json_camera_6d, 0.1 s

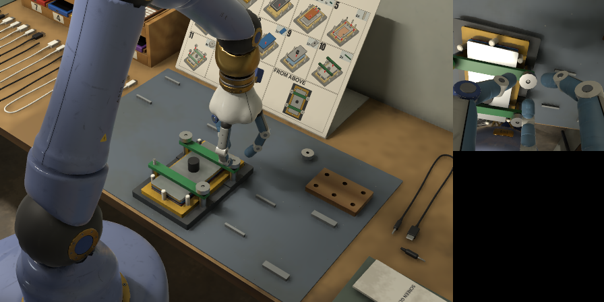R 15 0 1197, -2 76 65, 57 54 -62, 36, tips 0 -26 147, 23 13 146, -23 13 147. Base. Camera 865, 2 -76 -65
{"arm": {"position": [0.015, 0.000, 1.197], "rotation": [0.824, -0.357, 0.439, 0.566, 0.545, -0.619], "gripper": 0.036, "thumb": [0.000, -0.026, 0.147], "index": [0.023, 0.013, 0.146], "middle": [-0.023, 0.013, 0.147]}, "base": [0.000, 0.000, 0.000]}

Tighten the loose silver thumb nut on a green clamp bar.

{"arm": {"position": [0.015, 0.001, 1.198], "rotation": [0.807, -0.373, 0.458, 0.591, 0.533, -0.605], "gripper": 0.036, "thumb": [0.000, -0.026, 0.147], "index": [0.022, 0.012, 0.147], "middle": [-0.022, 0.012, 0.146]}, "base": [0.000, 0.000, 0.000]}
